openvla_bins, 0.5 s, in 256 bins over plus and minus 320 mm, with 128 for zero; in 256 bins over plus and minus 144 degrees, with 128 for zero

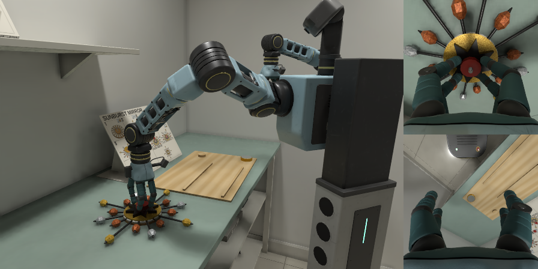R 282 -156 1193, -1 97 24, -93 8 -35, 112, tips 19 -66 131, 19 66 131, -19 66 131, -19 -66 131. L -186 210 885, -1 97 24, 55 20 -81, 32, tips 18 24 131, 19 -24 131, -19 -24 131, -19 24 131. Base. Camera 464, 1 -97 -24

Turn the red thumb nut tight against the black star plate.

128 128 128 128 128 128 255 128 128 128 128 128 128 128 128 128 128 128 128 128 128 128 128 128 128 0 128 121 126 128 137 125 128 137 125 128 119 125 128 128 128
